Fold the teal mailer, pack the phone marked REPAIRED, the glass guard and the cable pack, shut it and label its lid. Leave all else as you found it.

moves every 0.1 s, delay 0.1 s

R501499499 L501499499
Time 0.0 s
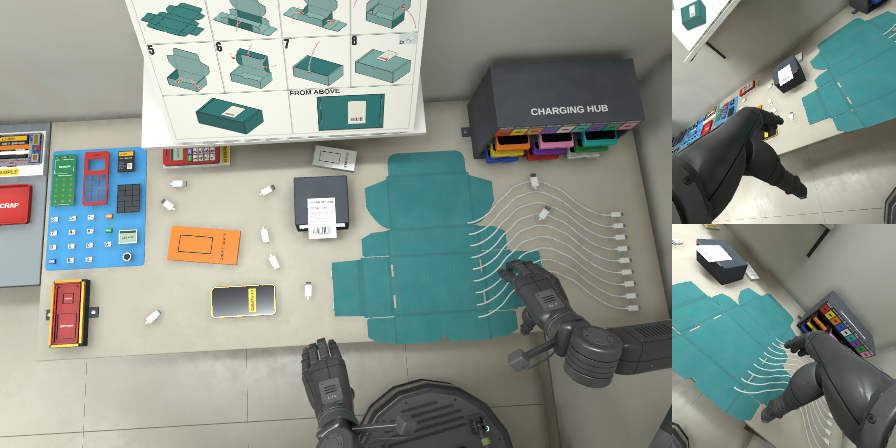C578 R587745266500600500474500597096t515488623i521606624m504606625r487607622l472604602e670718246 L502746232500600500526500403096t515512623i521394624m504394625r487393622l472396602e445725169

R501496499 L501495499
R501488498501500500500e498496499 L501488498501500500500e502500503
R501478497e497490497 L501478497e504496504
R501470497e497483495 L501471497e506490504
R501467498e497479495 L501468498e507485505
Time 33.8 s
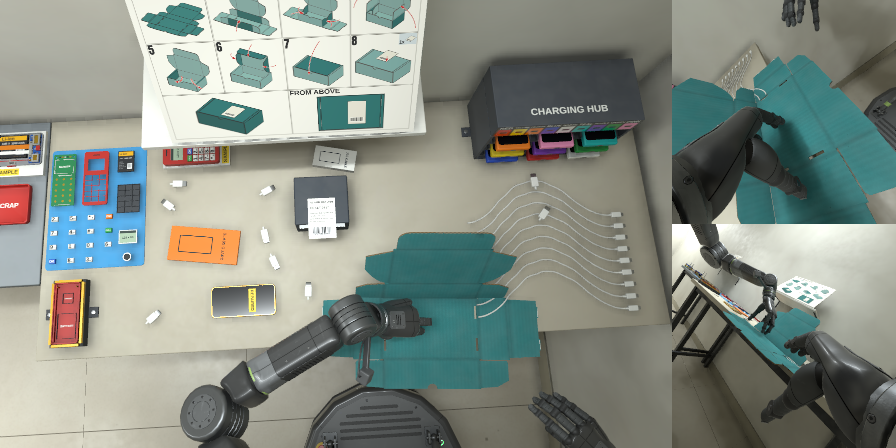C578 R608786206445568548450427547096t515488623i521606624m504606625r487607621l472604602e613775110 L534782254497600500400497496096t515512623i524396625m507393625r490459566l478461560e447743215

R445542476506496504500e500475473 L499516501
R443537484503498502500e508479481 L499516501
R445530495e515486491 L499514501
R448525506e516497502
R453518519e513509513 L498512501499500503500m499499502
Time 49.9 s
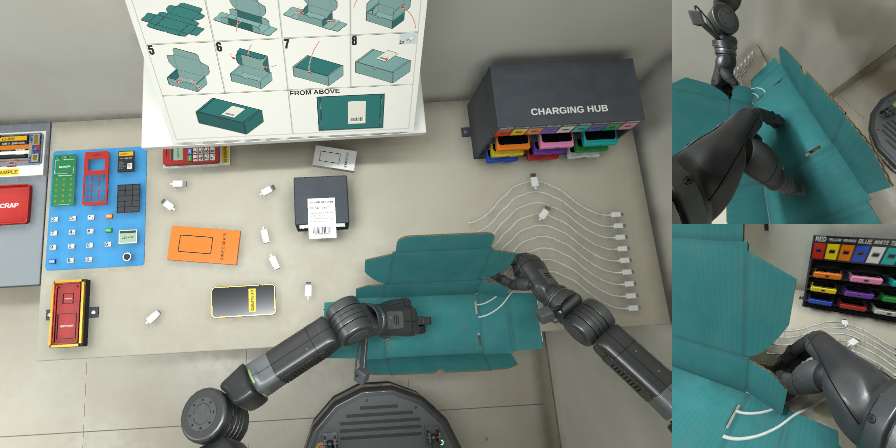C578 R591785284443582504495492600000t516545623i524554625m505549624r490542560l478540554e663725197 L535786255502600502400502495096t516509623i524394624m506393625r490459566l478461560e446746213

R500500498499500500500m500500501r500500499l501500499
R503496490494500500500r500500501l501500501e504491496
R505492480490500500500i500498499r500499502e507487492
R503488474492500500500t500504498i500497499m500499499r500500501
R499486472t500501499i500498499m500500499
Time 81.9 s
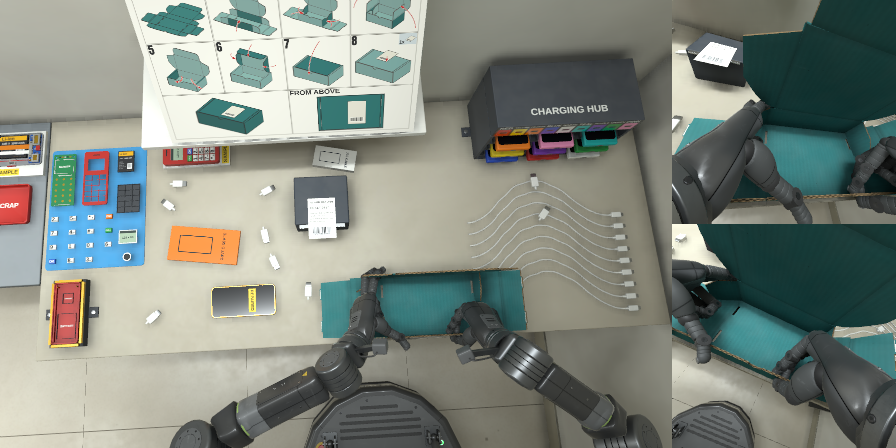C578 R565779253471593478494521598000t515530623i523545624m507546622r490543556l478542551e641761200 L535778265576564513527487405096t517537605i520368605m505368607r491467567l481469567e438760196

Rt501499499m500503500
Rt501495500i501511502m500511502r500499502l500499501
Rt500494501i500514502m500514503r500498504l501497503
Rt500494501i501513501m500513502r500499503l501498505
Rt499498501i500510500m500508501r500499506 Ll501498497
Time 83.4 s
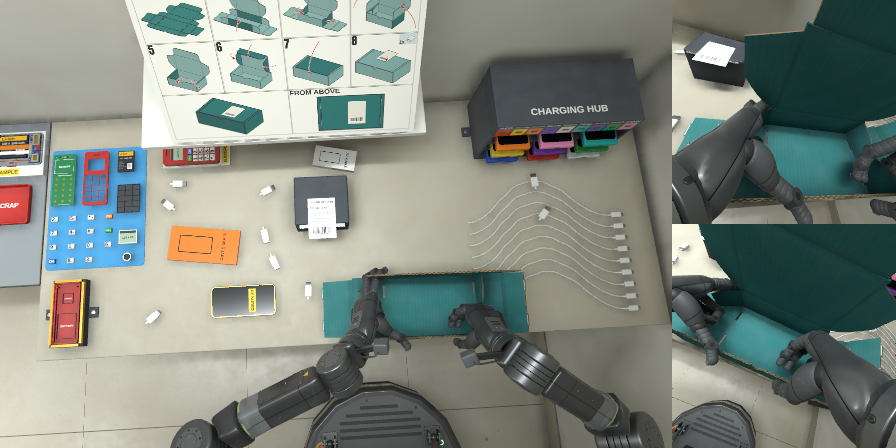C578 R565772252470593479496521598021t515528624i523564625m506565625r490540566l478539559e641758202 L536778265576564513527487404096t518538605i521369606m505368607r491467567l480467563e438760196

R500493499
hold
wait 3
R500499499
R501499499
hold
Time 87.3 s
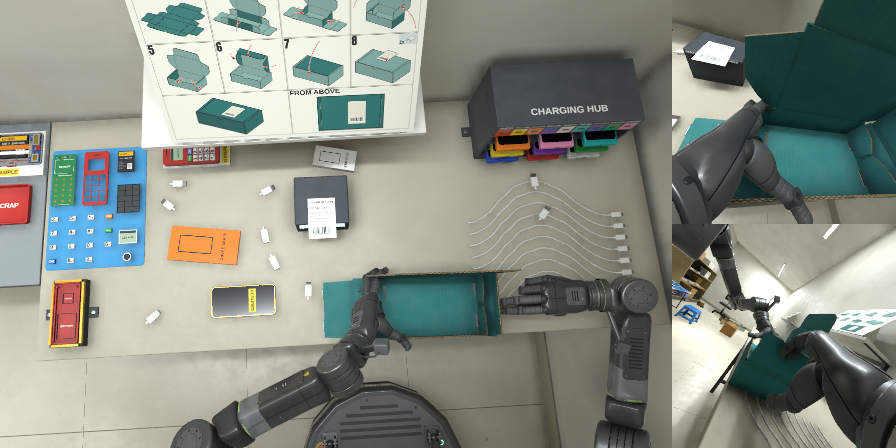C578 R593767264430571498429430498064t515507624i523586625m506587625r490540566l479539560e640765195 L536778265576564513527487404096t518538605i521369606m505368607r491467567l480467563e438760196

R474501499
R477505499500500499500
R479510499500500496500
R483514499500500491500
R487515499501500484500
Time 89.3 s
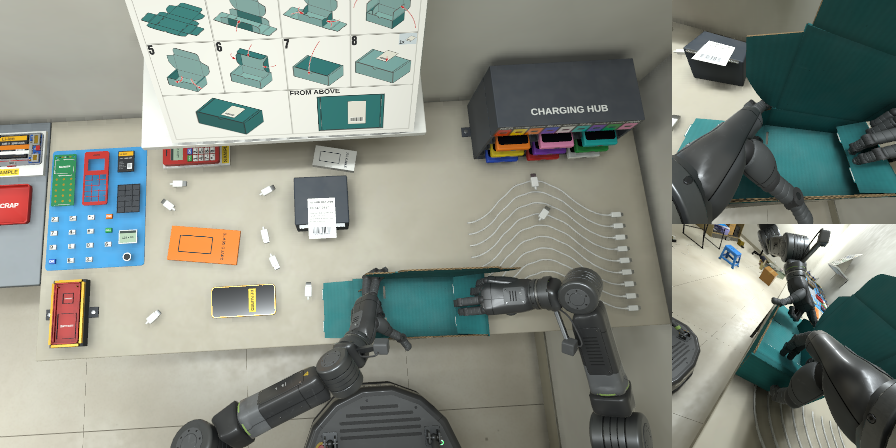C578 R578778265480598499402480497050t515520624i524584625m506587625r490540566l478539559e638760202 L536778265576564512527487405096t518538605i521369606m505368607r491467567l480467563e438760196

R498502499500500484500t500504499i500494500m500495500l501501498
R498502499501500484500i500495500m500495500
R499502499501500484500t500503500i500495500m500496500
R498501499501500484500t500503500m500497500
R499501499500500485500t500503500i500496500m500497500
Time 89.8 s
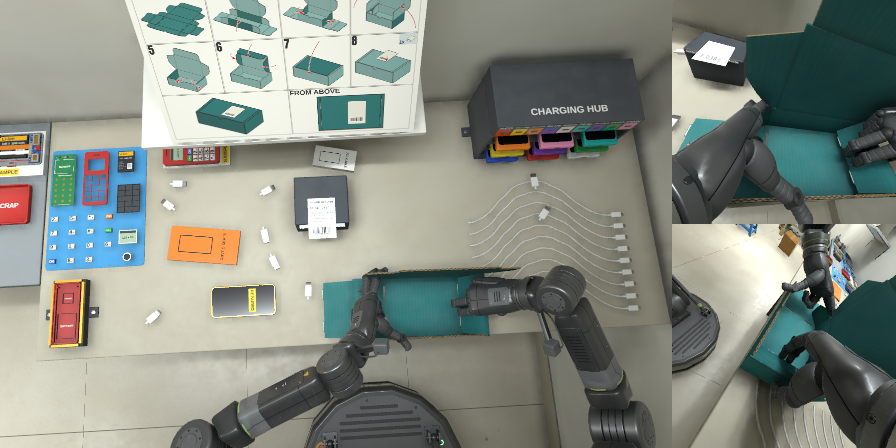C578 R579780265506600500400506497039t515524624i524577625m506580625r490540563l479540557e637756207 L536778265576564513527487405096t518538605i521369606m505368607r491467567l480467563e438760196

R499500499500500490500t500503500i500496500m500497500
Rt500503500m500497500
Ri499496500m500497500
Rt500503499i499496500
Rt500503499m500497500
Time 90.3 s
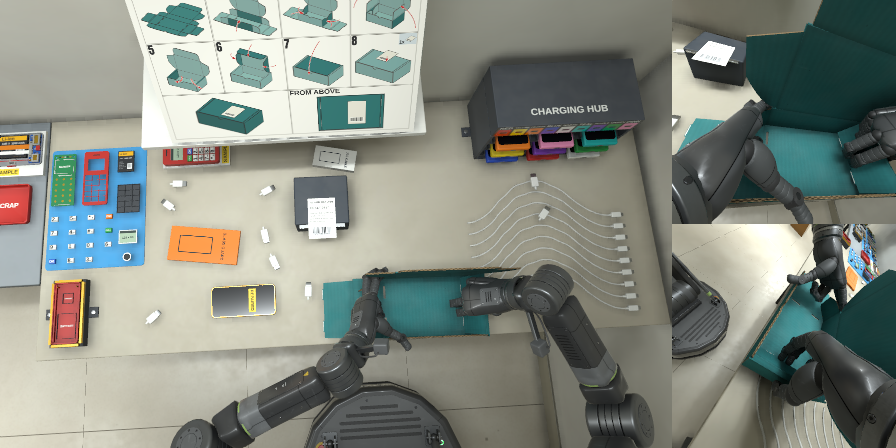C578 R579780265518598500402518497033t515527624i524574625m506576625r490540563l479540557e635754211 L536778265576564513527487405096t518538605i521369606m505368607r491467567l480467563e438760196

Rt500504499i500496500r500501499
Rt501505500i500496500
Rt501506499i500495499m500497499l500500499
Rt501508498i500494499m500497499r500500499
R501499499t501509498i500493499m500496499l500500499
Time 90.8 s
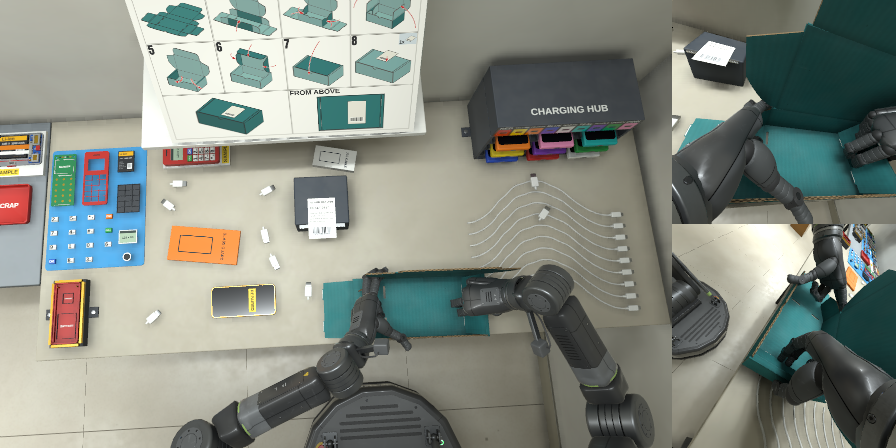C578 R579780265517598500402517497029t515529624i524572625m506573624r490541562l479540556e635754211 L536778265576564513527487405096t518538605i521369606m505368607r491467567l480467563e438760196

R502499499t501510497r500500499l500500499
R503499499t501511497i499494499m500496499r500500499
R503499499t501511497i499493499m500496499r500501498
R502498499t501511497m500496499l500500499
R501498499t501511497i499493498m500496499
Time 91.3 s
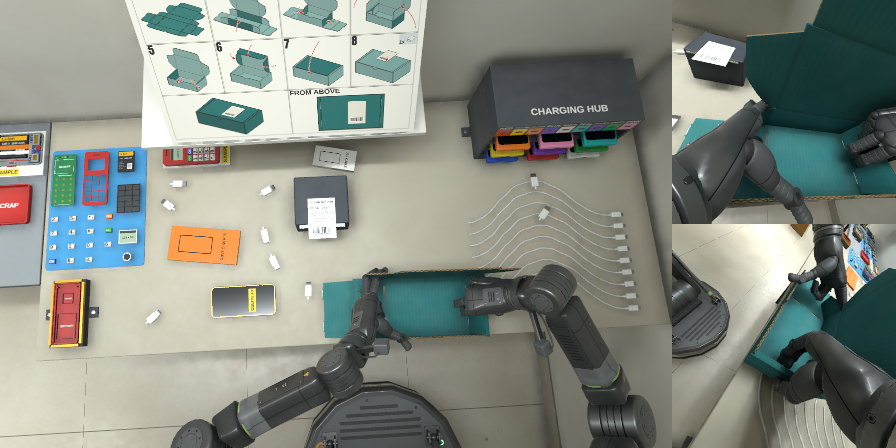C578 R580780265517598500402517497019t516534622i523567625m506568623r490541561l478540555e636754210 L536778265576564513527487405096t518538605i521369606m505368607r491467567l480467563e438760196

Rt501512496i499492498m500496499
Rt501512496i499492498m500496499r500500499l501500499
Rt501513496m500496500
Rt501514495i500493498m500496499l500501499
Rt501515494i500493498m500496499r500500499
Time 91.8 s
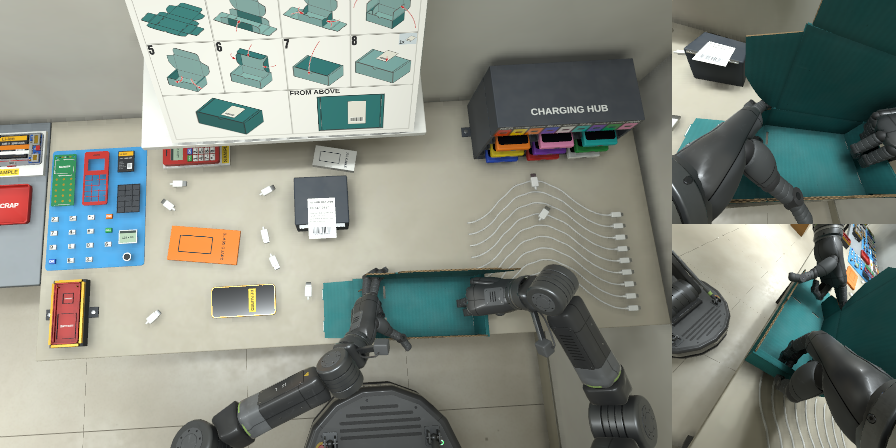C578 R581780265517598500402517497010t516538622i523562624m506563623r490542559l479540554e636754210 L536778265576564513527487405096t518538605i521369606m505368607r491467567l480467563e438760196

R498498499500500499500t501516494i499493498m500495499l500501499
R495497499501500493500t501517494i499493498r499501499
R491496499501500488500t502517493i499493498m500496499
R491496499501499489500t502519492i499491498m499494498r500501499l500500499
Rt502522491m499494498
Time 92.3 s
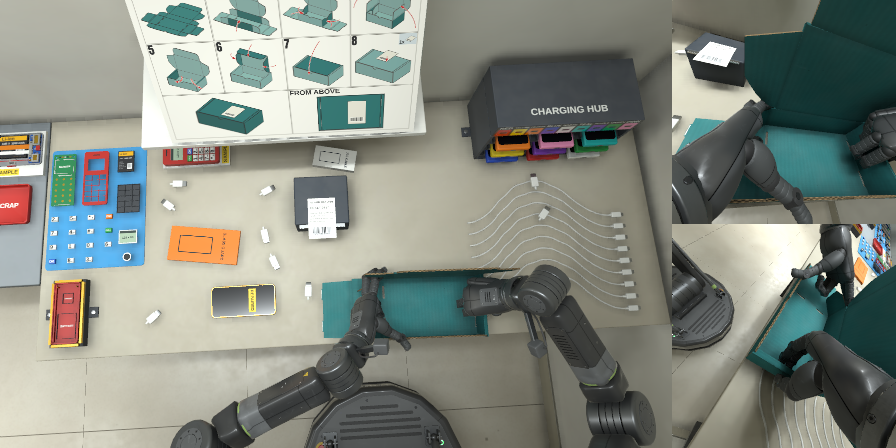C578 R580780265527596500404527497006t515539622i523559623m506560622r490542558l478541553e635753212 L535778265576564513527487405096t517537605i521369606m505368607r491467567l480467563e438760196

Rt502524490i499491498m500494498r500500499
R497498499500500500500t503526488i499490496m500493497
Rt503528487i498489496m500492497r500500499l500501499
hold
Rr500501499
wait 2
R501500499500500514500t502522490i499492497m500494497
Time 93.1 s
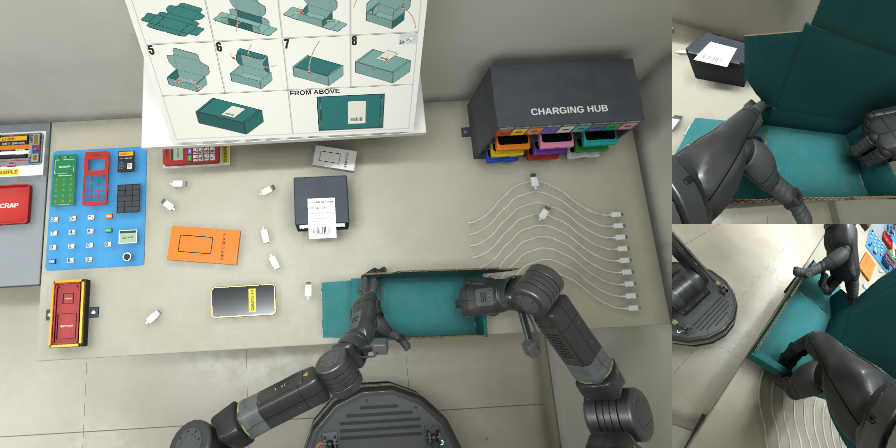C578 R580779265530596500405530497005t515539623i523558624m506559623r490543556l478542551e634752213 L535778265576564513527487405096t517537605i520369606m505368607r491467567l480467563e438760196

R504502499500500526500t501518493i500494498m500496498
R506505499500501528500t500515495i500495499m500498499
R505508498500501521500t500512496i500496499
R502511499499500514500t500510497
R501512498499500508500t501509497i500496499m499498499
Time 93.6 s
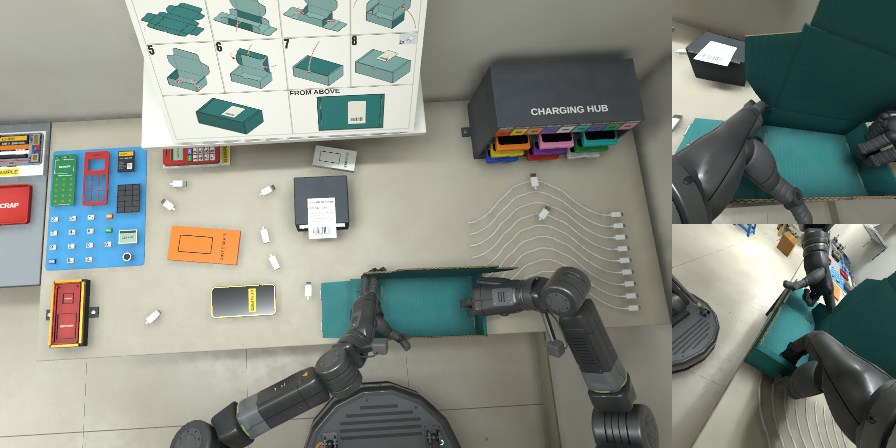C578 R580780265499600500400499497005t515540623i524559625m506560623r490543556l478542551e639757205 L535779265576563513527486405096t518538605i520368606m505368607r491467567l480467563e438760196

R501511498499500504500t501509497i500497499
R501512498t502510496i499497499m500500501
R501514498t502510497
R501517498
R501518498r500499500
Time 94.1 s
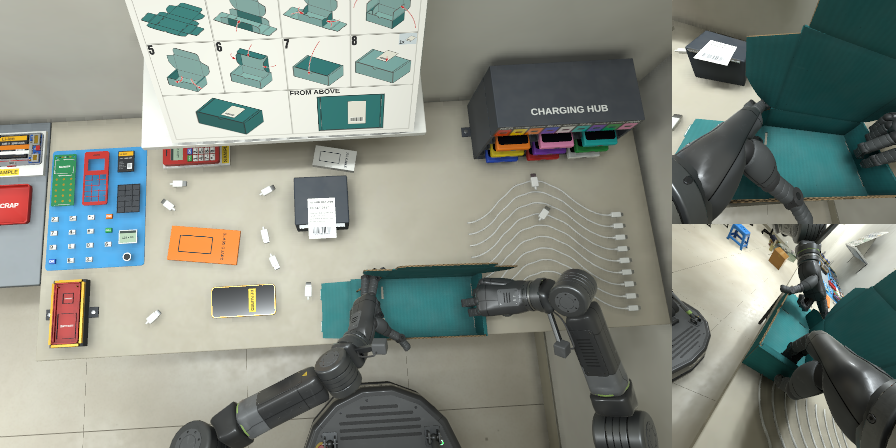C578 R580781265491600502400491497006t515538623i523558624m506559624r490544556l478542551e639758203 L535779265576563512527486405096t518538605i520368606m505368607r491467567l480467563e438760196

Rt501510497
hold
hold
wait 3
R500510498496501491500
R499504498497501483500
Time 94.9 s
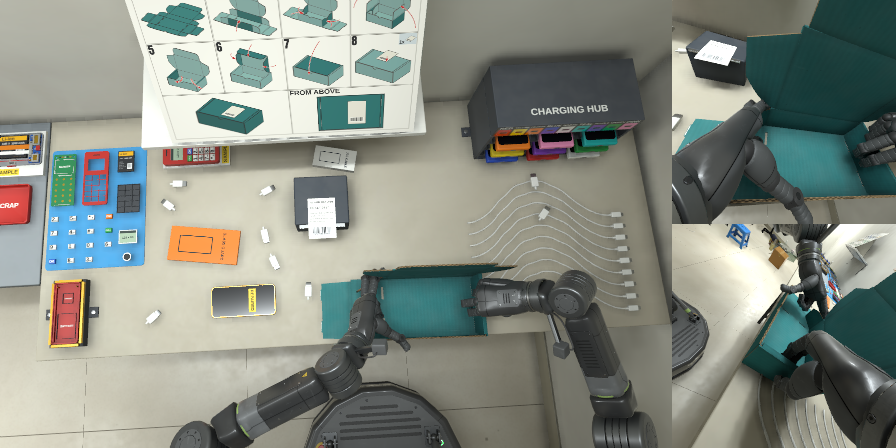C578 R580781265491600503400491496007t515537624i523558624m506559624r490544555l478542551e639759203 L535778265576563513527486405096t518538605i520368605m505368607r491467567l480467563e438760196

R499503498497500485500
R499503498498500493500m500500499
R500502499t502509497
hold
hold
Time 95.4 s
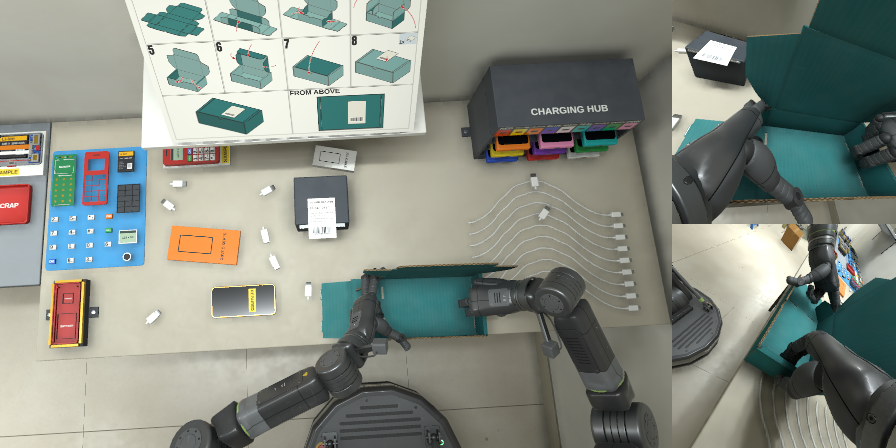C578 R580781265507600501400507497006t515538624i523559624m506560623r490543555l478542551e638756207 L535778265576563513527486405096t518538605i520368605m505368607r491467567l480467563e438760196

L497497500495504500500
L492493501489508498500
L482491501490510498500
Rm500499500 L473494501495511499500
Ri500496499 L468496500498511500500
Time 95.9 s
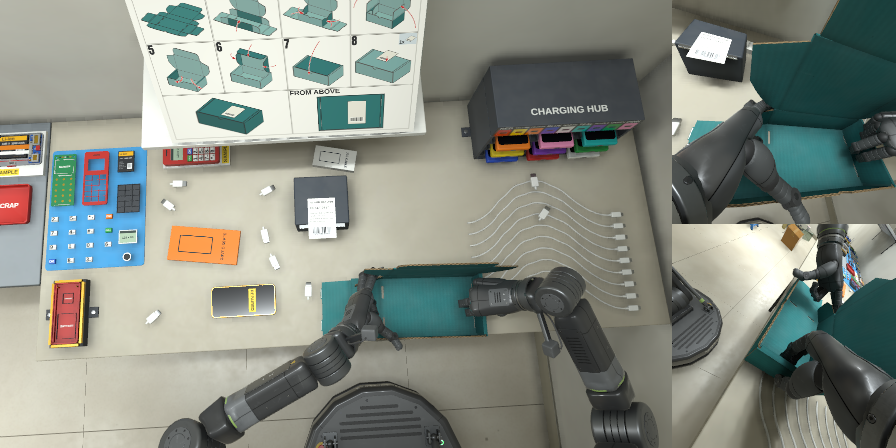C578 R580781265507600501400507497006t515538624i523559625m506560623r490543556l478542551e638756207 L531776265578562498518475405096t514537605i521370607m505368607r491467567l480467563e434754198

L466496499500511500500
L462495491503512500500
L458495483506514499500
R500502498 L455495477508515499500
L455495476509515499500
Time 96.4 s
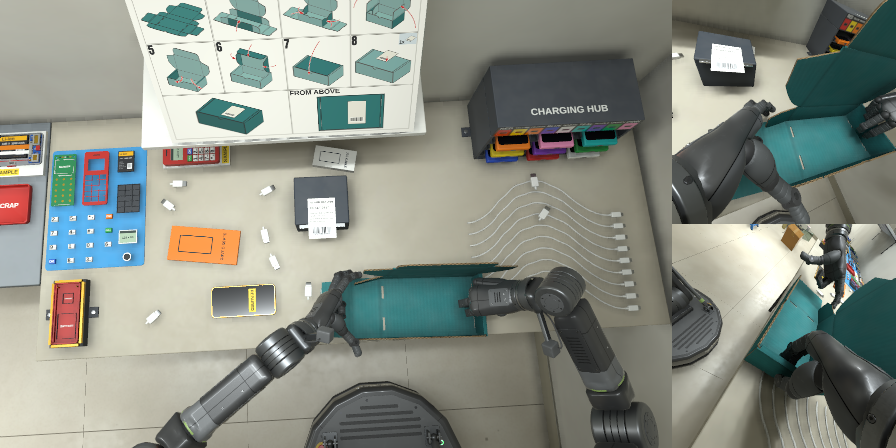C578 R580781265507600501400507497006t515538624i524559625m506560623r490543556l478542551e638756207 L513775260577562485498479402096t514537606i521370607m505368607r491467567l480467563e421744190

L455495476509515499500
L458496477508514499500
L473496485506510500500
L488498492
hold
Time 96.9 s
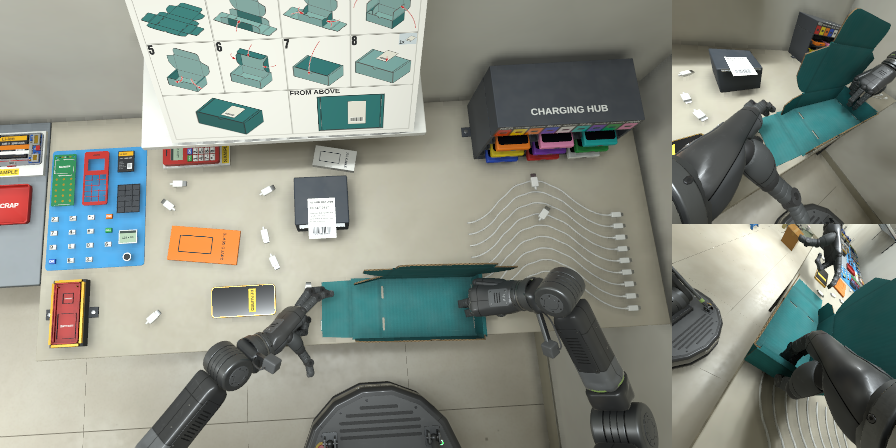C578 R580781265507600501400507497006t515538624i524559625m506560623r490543556l478542551e638756207 L495773251573564478478492403096t514537606i521370607m505368607r491467567l480467563e409736174

hold
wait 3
Lt500498502i500503503m500501501
Lt502492509i501510510m500507507r500499500l501499499
Lt502484513i502515512m501514512r500497499l501499500
Lt501479514i502520513m501516513r500497500l500497498
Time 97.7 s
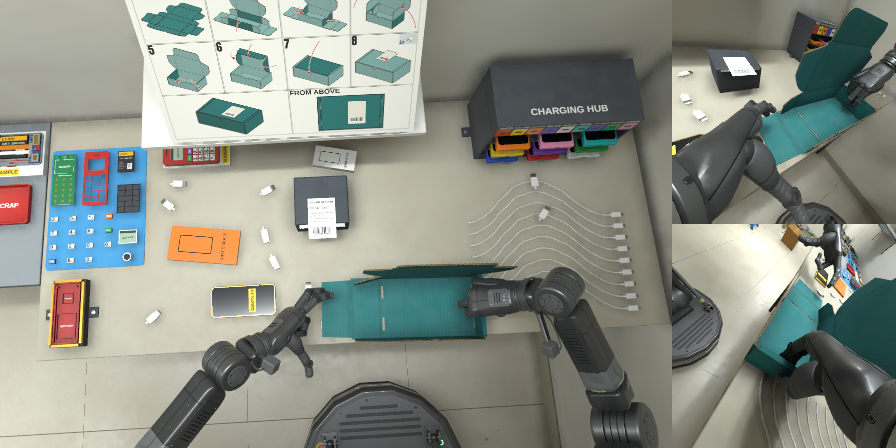C578 R580781265507600501400507497006t515538624i524559625m506560623r490543556l478542551e638756207 L495773251573564478478492403096t515535608i522373611m505370609r491467567l480466563e409736174

Lt501484509i502513507m501518511r499495500l499496497
Lt499491505i500510505m501514507r499496500
Lt499495502r499497499l499498499
Rt502509497i499495498 Lt499498501r500498500l500499500
Ll500499500
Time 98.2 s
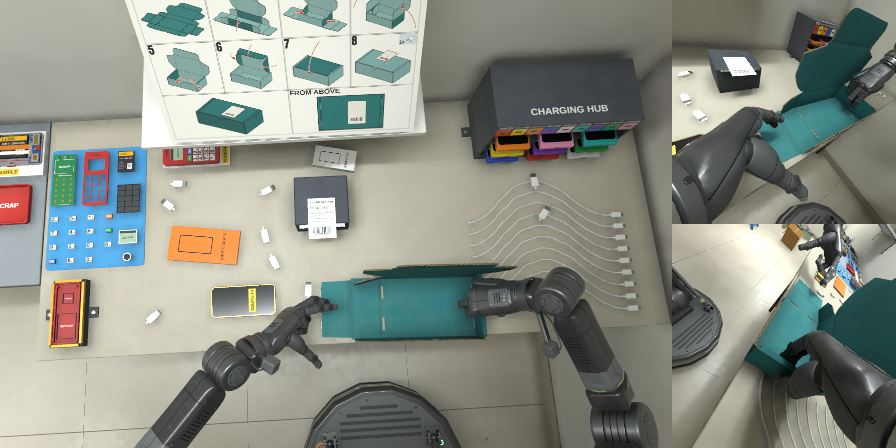C578 R580781265507600501400507497006t515538624i524559625m506560623r490543556l478542551e638756207 L495773251573564478478492403096t515514622i524393624m506393625r490461566l479462560e409736174

Lr500499500
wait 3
R500499500500500500500
hold
hold
R501500499
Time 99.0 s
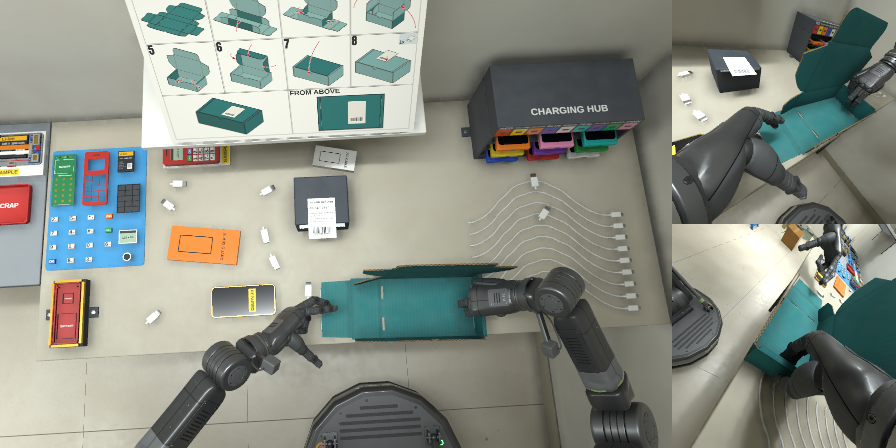C578 R580781265507600501400507497006t515538624i523559624m506560624r490543556l478542551e638756207 L495773251573564477478492403096t515512623i523394624m507394625r490460566l479461560e409736174

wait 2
R501501498
R502501496499500500500
R502501491499499500500
R502501487499498500500
R502501482500497500500
R502501480500497500500
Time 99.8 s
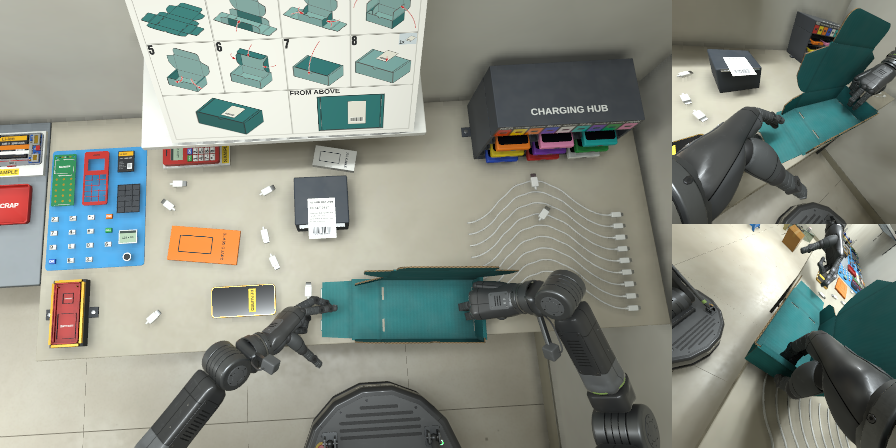C578 R580781263507600500400507496006t515539623i523559624m506560623r490543556l478542551e639756206 L495773251573564477478492403096t515512623i523394624m507394625r490460566l479461560e409736174

R502501480500497500500
R502501484i499494498m500500501
R501501490
R500501495499499500500
R500501498m500499499
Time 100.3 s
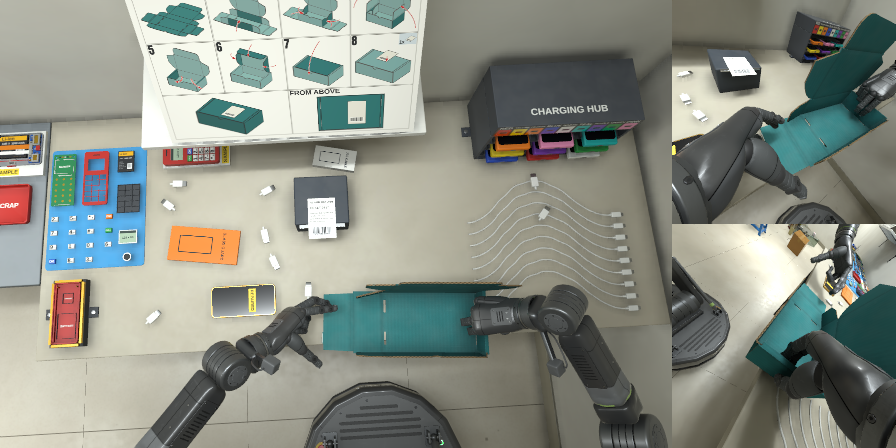C578 R581781256507600501400507493006t516539623i523559624m506560624r490543556l478542551e642757201 L495773251573564477478492403096t515512623i523394624m507394625r490460566l479461560e409736174

hold
hold
hold
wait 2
R501501500500499500500
R501501502500497500500
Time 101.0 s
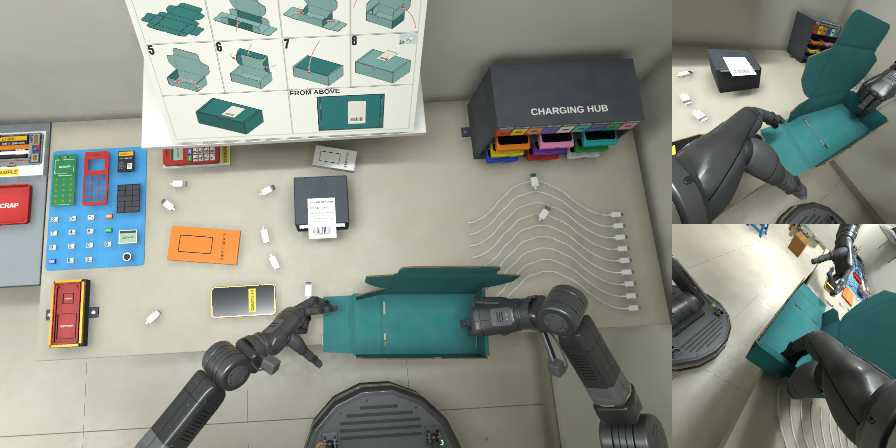C578 R581781255507600500401507492006t516539623i523559624m506560624r490543556l478542551e642757201 L495773251573564477478492403096t515512623i523394624m507394625r490460566l479461560e409736174

R501501503500496500500
R500501504500496500500
R500501504500496500500
R500501504
R500501503500498500500
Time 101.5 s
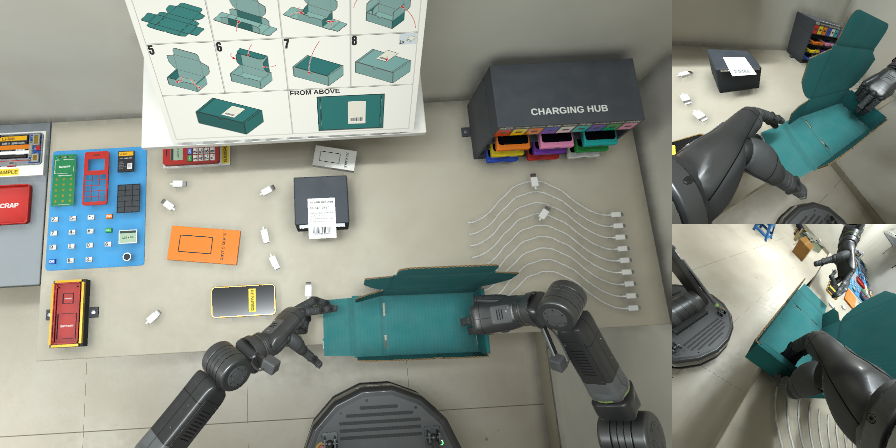C578 R581781257507600501401507487006t516539623i523559624m506560624r490543556l478542551e641757203 L495773250573564478478492403096t515512623i523394624m507394625r490460566l479461560e409736174

Rt500508497i499493498
hold
hold
Rt500504499i499497499 L500499495501500501500t500495501i500504501m500506500
Rt500501500i499500500 L500498489501501502500
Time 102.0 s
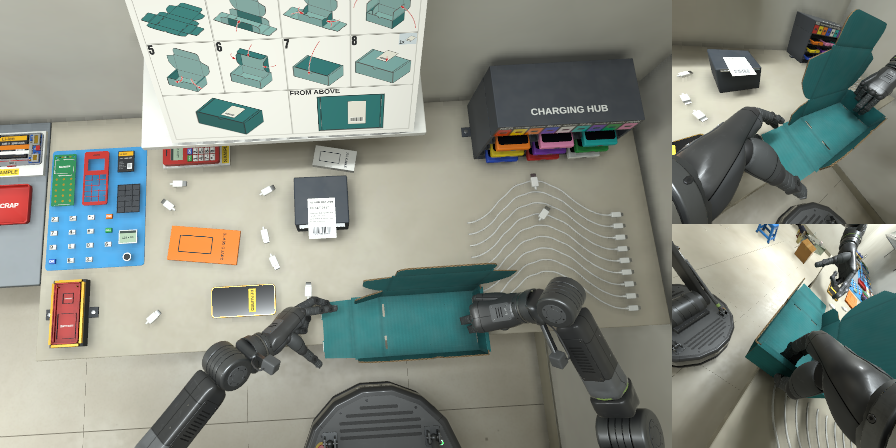C578 R581781257507600501401507485006t516539623i524559625m506560624r490543556l478542551e641757204 L495773250573564478478492403096t515512623i523394624m507394625r490460566l479461560e409736174

Rt500499500i500501500m500501500 L501498485502501503500t500496501i500506501m500506500
R501500499t500499500i500502500m500502500 L501498484502501503500t500494500i500506500m500506500
R500496498500504503500t500498500i501502500m500503500 L501499483502501503500t500494500m500506500
R500490497499508507500t500497500i500503500m500503500 L501499482502501503500t500494500i501504500m500506500
R500481497500508506500t500488500i500509500m500510501r500498504l501498502 L502500481502501503500t500494500i501505500m500506500
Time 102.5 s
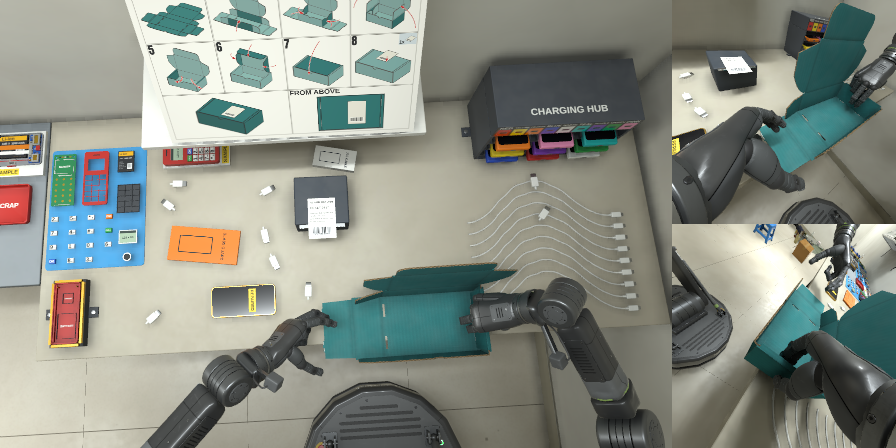C578 R581781257504600500401504488013t516535624i524563625m506562624r490543556l478542551e641757203 L495773244570568479477494403084t515503624i523404625m506405625r490460566l479461560e407733170

R500472499500504503500t499481500i500517500m500518501r500499503l500499503 L503500480502501503500t500494500i500505500m500505500
R500465499t499474498i500522499m500525500r500498507l501498505 L504502480502501503500t500494500i500505500m500505500
R498465500t499472498i500523499m500521500l500499503 L504504480502501504500t500494500i500505500m500505500
R486474500500502499500t500483499i500515500m500514500r500500504l500500502 L505505480502501504500t500494500i500505500m500505500
R472486501500503498500t500494501i500505501m500506501r500500502l500500502 L507505480503501504500t500495500i500505500m500505500
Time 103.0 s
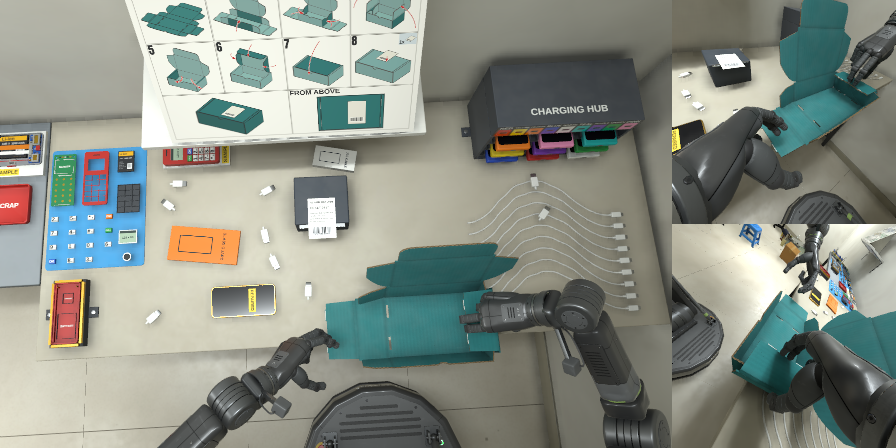C578 R580767257500600500400500494071t515504623i524589624m506589625r490541563l478540556e642754205 L496774235565573480475496403068t515494624i524411625m506412625r490460566l479461560e405729165

R462498502500503498500m500500501r500500502 L509506481503501504500t500495500i500505500m500505500
R463506502t500502501 L510507483502501504500t500495500i500505500m500505500
R475516501i500499500m500498500r500500502l500500502 L512507486502501504500t500495500i500505500m500505500
R488524500500500500500r500499501 L514506488502501504500t500496500i500505500m500505500
R498531500t499502500l501500501 L517505491503502504500t500496500i500505500m500505500
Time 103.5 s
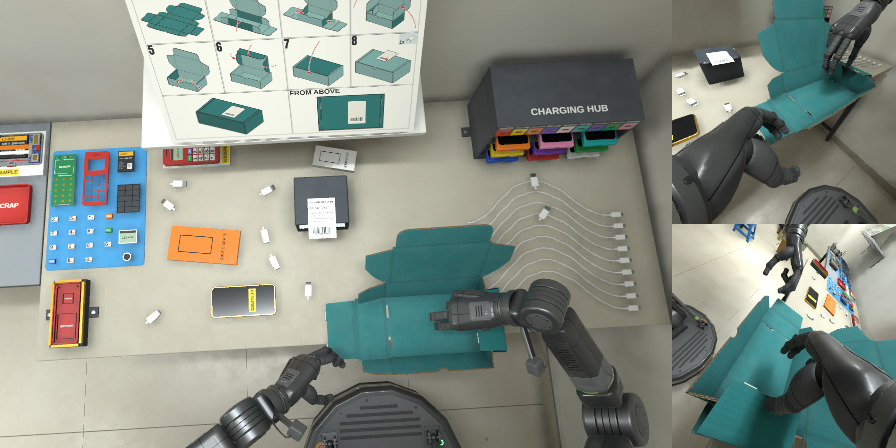C578 R565768258502600500400502497074t516502624i524591625m506591626r490541566l478540558e634755211 L501778227560578482474498403053t515487624i524419625m506420625r490460566l479461560e404729163

R501540500 L518505496503501504500t500496500i500505500m500505500
R504548501l501499501 L520504500502501504500t500496500i500505500m500505500
R504547501t499492501 L521504503502501504500t500496500i500505500m500504500
R502502502500500501500t499495501i500497500m500497500 L496499502499500499500t500496500i500505500m500504500
R501502501t498493501 L488498501t500496500i500505500m500504500
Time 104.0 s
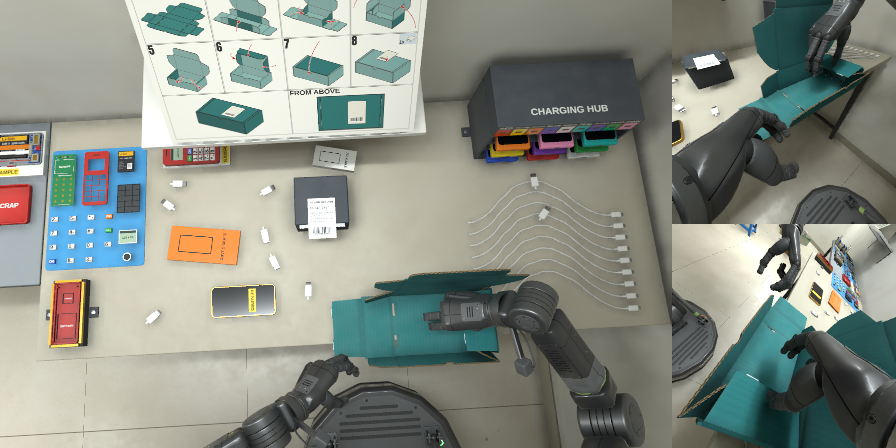C578 R564772258505600501400505497065t517511624i524591625m506591625r490540566l479539560e632756211 L509780225555582484472500404040t515481624i524426625m506427625r490460566l479461560e408737167

Rt498493500 Lt500496500i500505500m500504500
Lt500496500i500505500m500504500
Rt498499500 Lt500496500i500505500m500504500
Lt500496500i500505500m500504500
Rt498501500 Lt500496500i500505500m500504500
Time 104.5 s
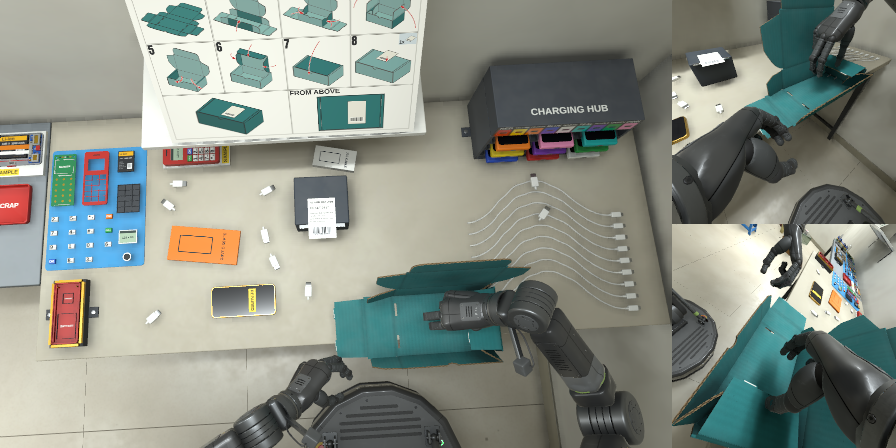C578 R563772258506600501400506497070t515503625i524588625m506588625r490540566l479539560e632756212 L505779225557580483473499404027t515476624i524434625m506433625r490460566l479461560e406734165

Lt500496500i500505500m500504500
Rt498502500 Lt500496500i500505500m500504500
Lt500496500i500506500m500504500
Rt498503500 Lt500496500i500506500m500504500
Lt499496500i500506500m500505500
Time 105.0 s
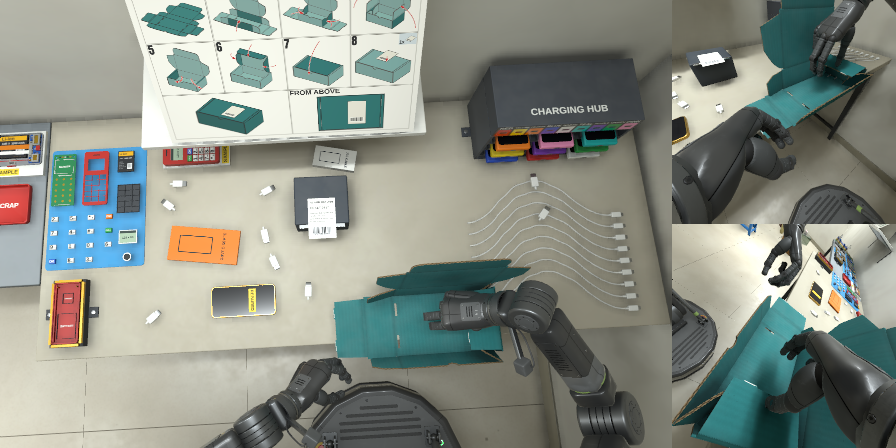C578 R563772258506600501400506497070t515503625i524588625m506588625r490540566l479539560e632756212 L505779225557580483473499404014t516470624i524442626m506439625r490460566l479461560e406734164

Rt498504500 Lt499496500i500506500m500505500
Lt500495500i500505500m500505500
Rt498504500 Lt500495500m500505500
Rt499503500i500498500m500498500 L502498500t500499500i500496499m500496500
R503502500499500502500t500508500i500492500m500492500 L506492500499498502500t500507500i500487499m500489500
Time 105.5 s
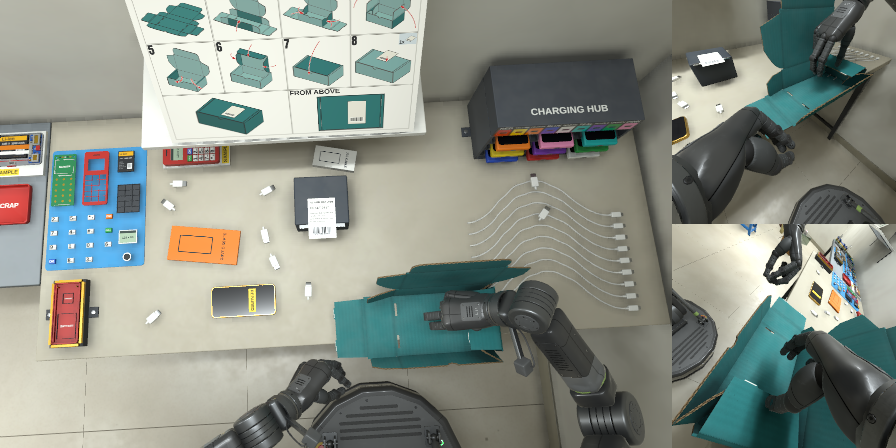C578 R563772258506600501400506497069t515504624i524588625m506588625r490540566l479539560e632756212 L505779225557580483473499404001t515463624i524449626m506447625r490460566l479461560e406734164

R505502500499499503500t500512500i500488500m500488500 L511485501498496505500t500513500i500483500m500484500
R506502500499499503500t500512500i500488500m500488500 L516479502497494507500t500513500i500484500m500487500
R506502500500499503500t500512500i500488500m500488500 L519476502497494508500i500490500m500492500
R505502500500499504500t500511500i500488500m500488500 L521476503496493508500
R505502500t500511500i500488500m500487500 L524476504496493509500
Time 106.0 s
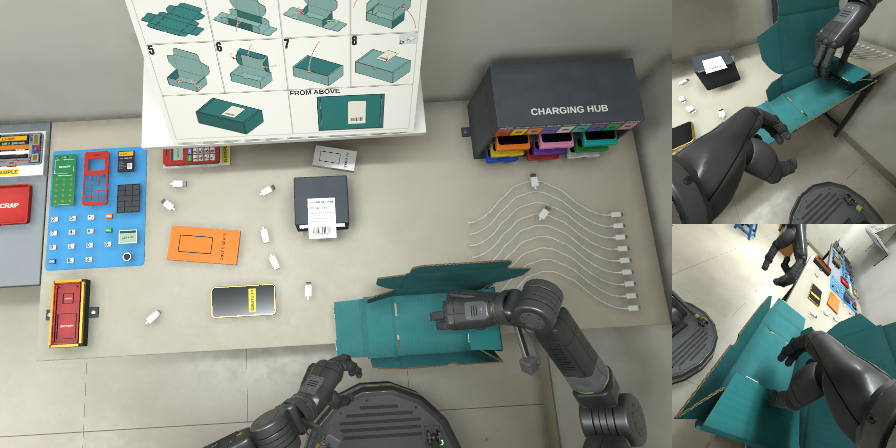C578 R565772258503600500400503496043t515514625i524572625m506572626r490540566l479539560e633756211 L511772225551584484481493402033t515477624i524430625m506429625r490460566l479461560e410738172

R505502500499500503500t500511500i500488500m500488500 L528479507496492509500
R506502500499500503500t499511500i500494500m500494500 L531482508496492510500
R506501500500499503500t500512500i500496500m500496500 L532487510495492510500
R506501499500499503500t500507500 L534490511495492510500e554500557
R505501499500499503500t500507498i499495499m500495498r500501499l500500499 L534495511496492510500
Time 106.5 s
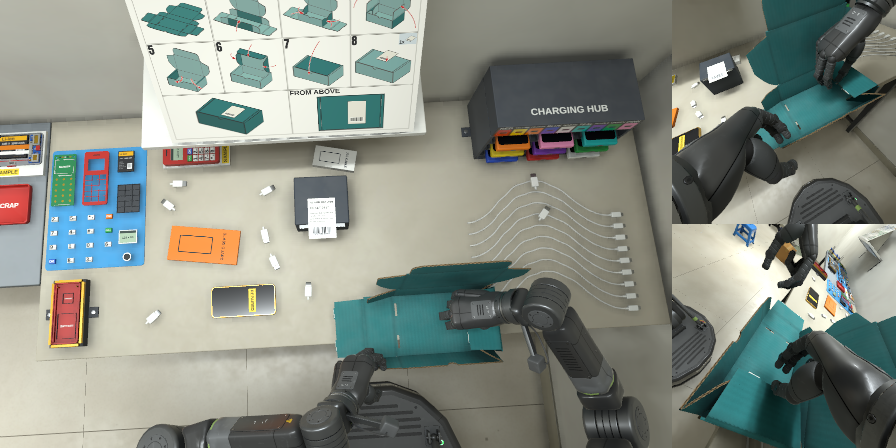C578 R567772258498600500400498495013t516530625i524559626m506559626r490540566l479539560e635757209 L526763230539590483497483401034t515478624i524429625m506429625r490460566l479461560e433745203

R505501499500500503500t501515495i498491497m499492496r500500497l500500497 L533499510496493509500
R504500499500500503500t502519493i498489496m499490495l501500497 L530505508497495507500
R504499499500500503500t501513495i499493497m500494497r500500497 L528508506498497504500
R504498499t500505498i500498499m500499499r500500497l501501497 L524510504
R504499499500499502500t499492504i501506502m501508504r500500503l500500503 L521511504
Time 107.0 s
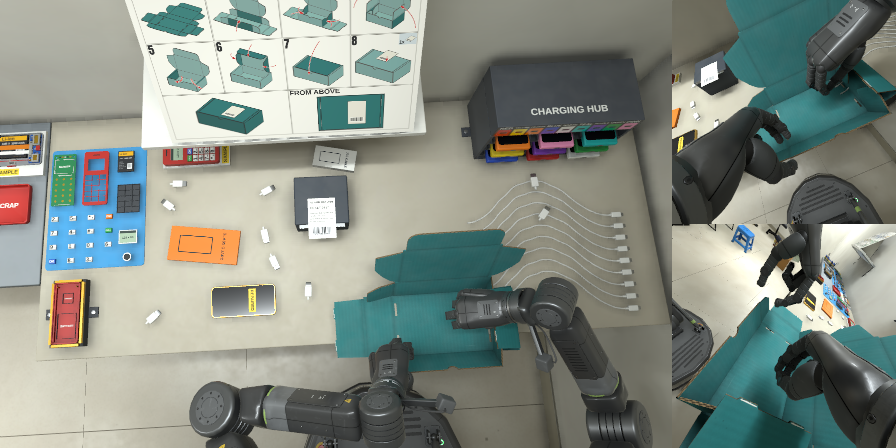C578 R569772258494600499400494495000t516543620i522552623m506550622r490540563l479539557e636757207 L539765234532593482506479402034t515478624i524429625m506429625r490460566l479461560e450745215

R504499499500499502500r500500502l500500503 L513517503
R504499499500499503500 L505523503
R504499499r500500502l500500501 L499527502
R503499499500500502500m500501500 L498527503e493510491
R503499499500500502500 L499519501e495506494
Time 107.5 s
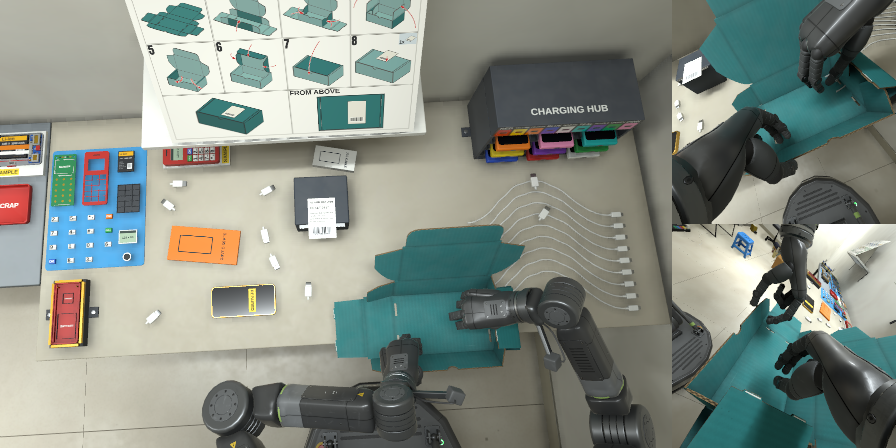C578 R571772258491600499401491494008t515535624i523558625m507558626r490540565l479539559e638758206 L543775236531593482506479402034t515478624i524429625m506429625r490460566l479461560e455749215

R503499499500500502500
R502499499500499502500
L499499499
hold
hold
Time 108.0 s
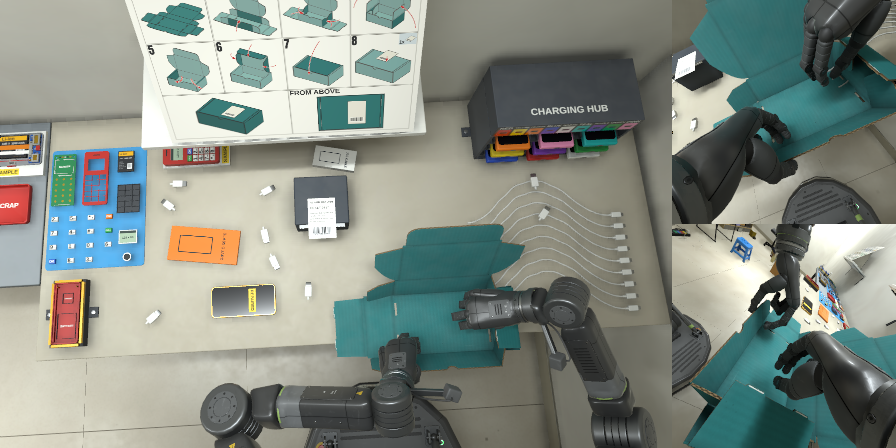C578 R572772258488599499401487493008t515535625i523558625m506559625r490540566l479539559e638758205 L543779236532593482506479402035t515478624i524429625m506429625r490460566l479461560e453751213

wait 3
R498498499
L498499499
hold
R499499498
hold
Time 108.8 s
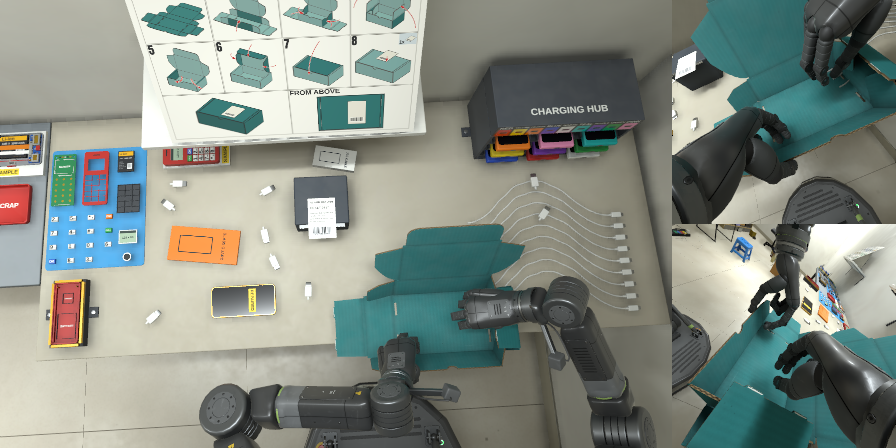C578 R571772258488599499401488493008t515535625i523558625m506559625r490540566l479539559e638758205 L543779236532593482506479402035t515478624i524429625m506429625r490460566l479461560e453751213

hold
L499499498t500494500i500504500m500505500
L499500497
L499499498t500494500i500504500m500505500
L499499501t500495500i500505500m500505500
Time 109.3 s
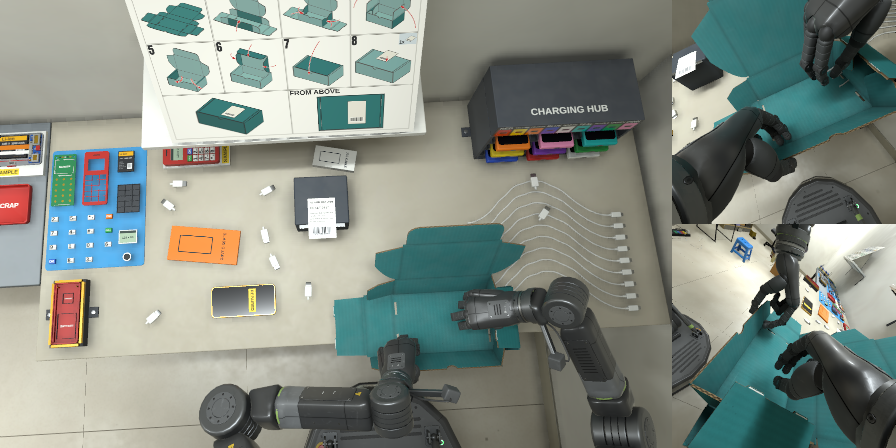C578 R571772258488599499401488493008t515535625i523558625m506559625r490540566l479539559e638758205 L543779236532593482506479402026t515474624i524432625m506433625r490460566l479461560e453751213

L499498503t500495500m500505500
L499498503i500505500m500505500
L499497503t500495500i500505500m500505500
L499497503t500495500i500505500m500505500
L500498503t500500499i500505500m500500499
